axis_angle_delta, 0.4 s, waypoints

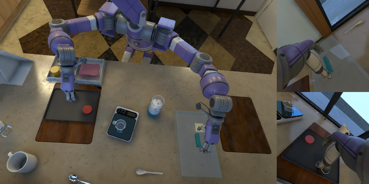R 624 -182 927, -1 0 -100, 97 26 -1, 67, tips 15 6 124, 24 88 125, 7 88 125, -10 40 66. L 663 526 950, 0 0 -100, -97 -26 0, 88, tips 15 5 124, 24 -98 126, 7 -98 125, -10 -40 66. Base. Camera 944 216 1697, -50 -7 -86, -29 95 9

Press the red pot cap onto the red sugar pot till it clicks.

right position: 4.8 8.5 -0.4; rotation: 0.21 -0.72 0.66 0.7; gripper: 6.7; thumb: 0.0 0.0 0.0; index: 0.0 0.0 0.0; middle: 0.0 0.0 0.0; ring: 0.0 0.0 0.0
left position: 0.0 0.0 0.0; rotation: -0.93 0.31 -0.20 0.1; gripper: 8.8; thumb: 0.0 0.0 0.0; index: -0.1 0.0 -0.1; ring: 0.0 0.0 0.0
